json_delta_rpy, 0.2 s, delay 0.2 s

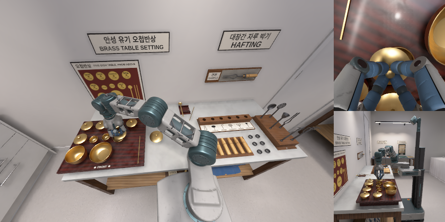R 458 434 150, 0 -1 -100, 37 93 -1, 10, tips 0 -14 157, 16 0 157, 0 15 157, -13 0 157. Base. Camera 20 156 781, 69 -7 -72, -9 -100 0

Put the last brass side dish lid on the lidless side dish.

{"arm": {"position": {"x": -0.3, "y": 0.7, "z": 0.1}, "rotation": {"roll": 0.1, "pitch": -0.2, "yaw": 0.0}, "grip": 0.00}}
